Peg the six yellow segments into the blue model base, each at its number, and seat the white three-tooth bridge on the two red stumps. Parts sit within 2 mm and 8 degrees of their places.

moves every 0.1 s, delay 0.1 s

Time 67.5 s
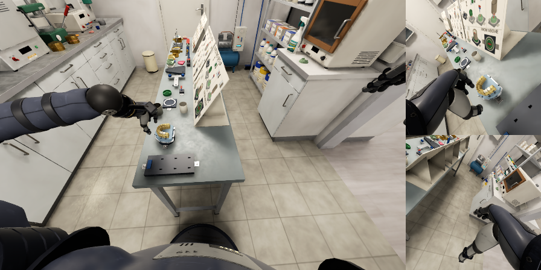C551 R604545310500600500511500599096t515488623i521606624m504606625r487607622l472604602e636530220 L449597342500600500482500402031t515485624i515422626m506456575r490460566l478461560e374548282 E506550

L484494486
L489498491
L494500495
hold
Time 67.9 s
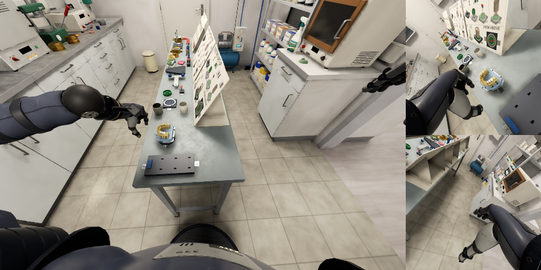C551 R604545310500600500511500599096t515488623i521606624m504606625r487607622l472604602e636530220 L443595337500600500482500402031t515485624i515422626m506456575r490460566l478461560e369549272 E506550

hold
hold
hold
hold
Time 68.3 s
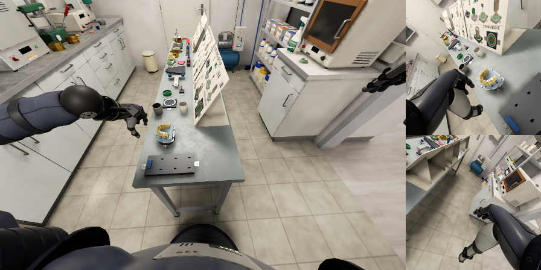C551 R604545310500600500511500599096t515488623i521606624m504606625r487607622l472604602e636530220 L443595337500600500482500402031t515485624i515422626m506456575r490460566l478461560e368549271 E506550

hold
hold
hold
hold
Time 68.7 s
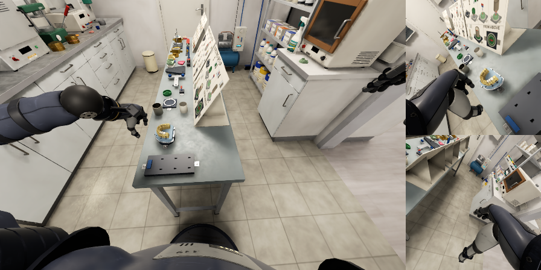C551 R604545310500600500511500599096t515488623i521606624m504606625r487607622l472604602e636530220 L443595337500600500482500402031t515485624i515422626m506456575r490460566l478461560e368549271 E506550

done
